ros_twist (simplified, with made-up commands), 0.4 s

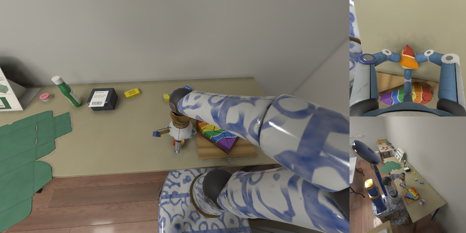R 254 110 21, 0 0 -100, 97 -25 0, 34, tips 0 -25 133, 21 13 133, -22 13 133. Base. Camera 13 147 535, 59 -4 -81, -6 -100 0

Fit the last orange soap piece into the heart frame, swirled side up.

twist: {linear: {x: 0.000, y: 0.000, z: 0.014}, angular: {x: 0.00, y: 0.00, z: 0.00}}
gripper: {position: 0.018}
thumb: {thumb_x: 0.000, thumb_y: -0.001, thumb_z: -0.004}
index: {index_x: -0.003, index_y: -0.003, index_z: -0.005}
middle: {middle_x: 0.003, middle_y: -0.002, middle_z: -0.005}
cmd_vel: {linear: {x: 0.000, y: 0.000}, angular: {z: 0.000}}
